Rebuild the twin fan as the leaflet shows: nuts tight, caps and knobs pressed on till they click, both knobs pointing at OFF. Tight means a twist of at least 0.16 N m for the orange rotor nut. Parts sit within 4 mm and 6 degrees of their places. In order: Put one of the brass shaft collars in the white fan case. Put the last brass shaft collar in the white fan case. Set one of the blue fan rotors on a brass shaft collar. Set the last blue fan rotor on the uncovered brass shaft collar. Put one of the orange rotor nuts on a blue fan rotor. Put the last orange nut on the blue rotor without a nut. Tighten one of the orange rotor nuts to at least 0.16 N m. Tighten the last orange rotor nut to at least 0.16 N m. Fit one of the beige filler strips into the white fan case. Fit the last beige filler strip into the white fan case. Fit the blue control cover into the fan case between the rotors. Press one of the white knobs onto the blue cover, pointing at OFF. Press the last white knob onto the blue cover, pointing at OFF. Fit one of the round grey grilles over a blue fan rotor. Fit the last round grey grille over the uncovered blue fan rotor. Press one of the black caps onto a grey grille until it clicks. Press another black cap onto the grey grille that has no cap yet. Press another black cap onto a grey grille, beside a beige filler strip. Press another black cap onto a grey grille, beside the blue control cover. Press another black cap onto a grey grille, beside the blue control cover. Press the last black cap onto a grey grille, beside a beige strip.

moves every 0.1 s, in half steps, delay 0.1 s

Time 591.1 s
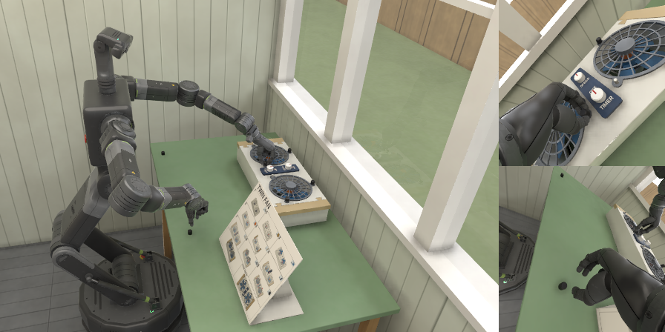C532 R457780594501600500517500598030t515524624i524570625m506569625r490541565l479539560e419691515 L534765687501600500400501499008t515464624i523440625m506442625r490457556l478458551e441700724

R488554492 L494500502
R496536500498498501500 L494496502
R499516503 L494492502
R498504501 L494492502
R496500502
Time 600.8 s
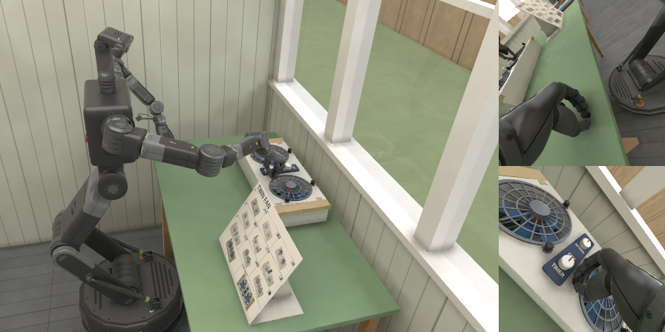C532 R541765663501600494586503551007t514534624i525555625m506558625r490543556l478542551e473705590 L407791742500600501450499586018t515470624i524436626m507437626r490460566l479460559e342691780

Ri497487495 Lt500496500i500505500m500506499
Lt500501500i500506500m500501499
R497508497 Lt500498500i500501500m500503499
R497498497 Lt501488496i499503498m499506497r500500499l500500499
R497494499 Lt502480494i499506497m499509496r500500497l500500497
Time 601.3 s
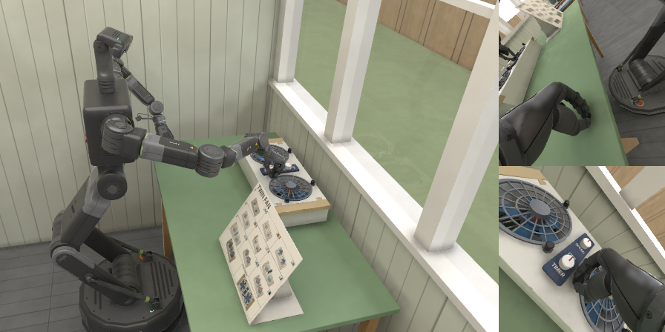C532 R541765663501600494586502551007t514534624i525555625m506558625r490543556l478542551e473705590 L407790742500600501450499586012t515470625i524443626m507442626r490460566l479460559e342691780

R497490499 Li499507497
Lr500500497l501500498
Lt501483494i498508497m499509496r500500497l501499498
Lr500500497l501499498
Lr500500497l500500498
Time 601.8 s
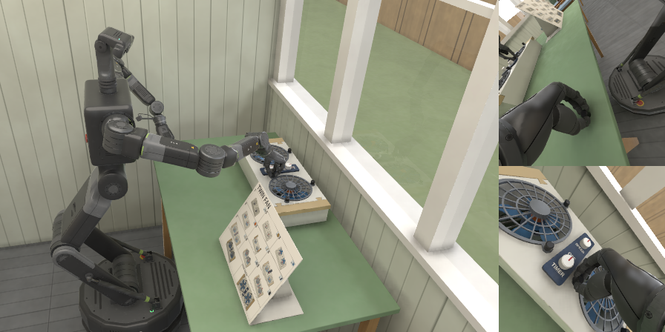C532 R541765663500600494586503551007t515534624i525555626m506558625r490543556l478542551e473705590 L407791742500600501450499586009t516467624i524442625m506442626r490460562l479460556e342691780

Lm500509496r500500497l500500498
hold
Lt501484495r500499497l500499498
Rt506522492i495486494 L497498497
hold
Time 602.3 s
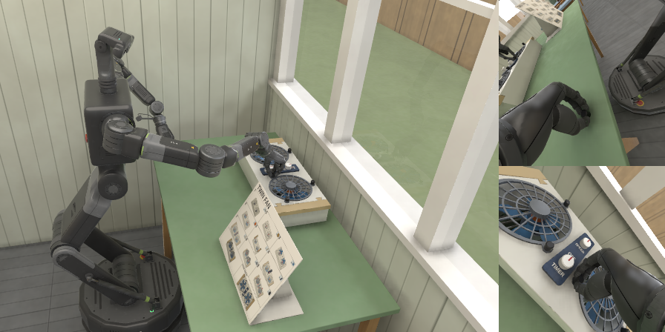C532 R541765663500600494586503551007t515534624i525555626m506558625r490543556l478542551e473705590 L407791742500600501450499586009t515466624i524442625m506442626r490460559l479460553e342691780

Lr499499499l500499499
R497492499
hold
Lt502483494i498508497r500498499
R497494499t502511497i499492498m500495498 Lt502482494i498509497
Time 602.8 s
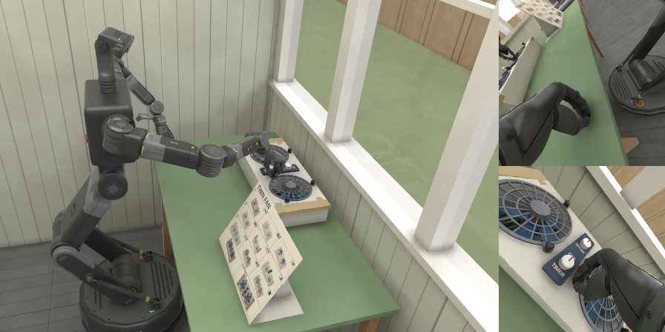C532 R541765663500600494586503551008t516534624i523556626m506558625r490543556l478542551e473705590 L407791742500600501450499586009t515466624i524442625m506442626r490458556l478458551e342690780

R497498499t500500499i500499500m500499500 Lm500510496
R497500499t500499500i500501500m500501500
Rt501499500i499502500m500502500 Lt502481493
Rt501499500i499502500
R499500498t500498500i499503500m500502500 Li498510496m499510495
Rt500493500i500510499m500508500r500500503l500500502 Lt502480493m499511495
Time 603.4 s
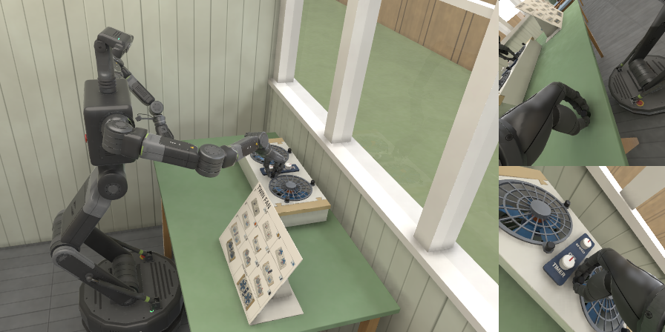C532 R540765663500600494586503551013t515532624i523559626m506561626r490543556l478542551e473705590 L407791742500600501450499586009t515466624i524442625m506442626r490457556l478458551e342690780

Ri501512499m500511499r500499504l500499503
Rt500495500i501507499m501507499r500498507l501498506
Rm501501500
Rr500501503l500500503
R500498496r500500502l500500502
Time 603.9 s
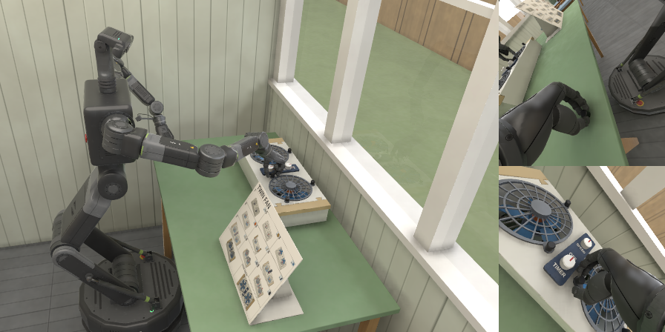C532 R540765663500600494586503551030t515525624i523569625m506571625r490541563l479540557e473705590 L407791742500600501450499586008t515466624i524443625m505443626r490457556l478458551e342691780

Rr500500502
R500498496r500499502
Rl500500501
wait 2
R499488498 L499492498
R498476496 L502484499
